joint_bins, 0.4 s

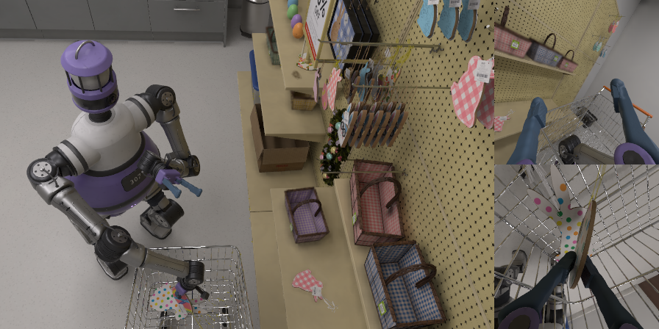R joints 76 1 -126 42 -75 73 45, 550 -146 631, -18 -24 -95, -5 -97 25, 3. L joints 29 -2 -56 133 129 82 79, 445 26 1089, 99 -2 13, -11 -73 68, 100. Torso joints 157. Camera 1007 -469 2306, -33 48 -81, 76 65 8

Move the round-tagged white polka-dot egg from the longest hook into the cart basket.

117 120 127 107 128 129 124 0 128 128 128 128 128 128 128 255 128
